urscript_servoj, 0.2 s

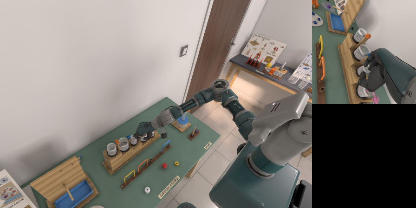R joints 90 35 -113 104 52 -28 44, 546 32 176, 9 10 -99, 65 75 14, 7, tips 17 31 106, 18 62 108, 6 44 74, -10 40 66, -21 39 59. Torso joints 767. Base. Camera 138 408 1005, 47 -54 -69, -70 -71 8
servoj([1.5720, 0.6081, -1.9760, 1.8100, 0.9131, -0.4944, 0.7606])
rq_move(237)
set_thumb([0.017, 0.031, 0.106])
set_index([0.018, 0.062, 0.108])
set_middle([0.006, 0.044, 0.074])
set_ring([-0.010, 0.040, 0.066])
set_little([-0.021, 0.039, 0.059])
set_torso([0.767])
set_base([0.000, 0.000, 0.0000])

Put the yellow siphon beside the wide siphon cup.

servoj([1.3616, 0.5925, -1.7636, 1.9274, 0.5245, -0.7906, 1.1015])
rq_move(235)
set_index([0.018, 0.063, 0.108])
set_middle([0.007, 0.044, 0.075])
set_little([-0.021, 0.039, 0.060])
set_torso([0.760])
set_base([0.000, 0.000, -0.0002])
